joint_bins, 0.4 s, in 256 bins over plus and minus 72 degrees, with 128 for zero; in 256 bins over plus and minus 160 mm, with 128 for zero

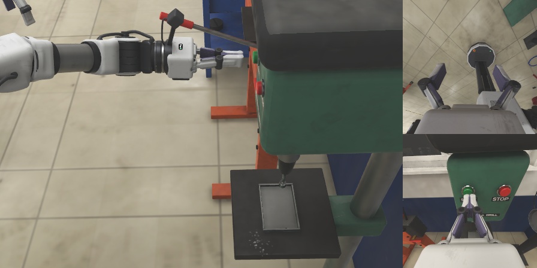R joints 151 -1 90 -110 -48 125, 730 -391 1442, 72 -69 -9, -69 -72 0, 0. L joints 156 0 80 0 -76 0, 564 248 1341, 0 0 -100, 0 -100 0, 96. Torso joints 763. Camera 237 -823 1975, 44 49 -76, 71 -70 -4

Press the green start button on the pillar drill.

124 131 120 128 129 124 0 128 128 128 128 128 128 255 128
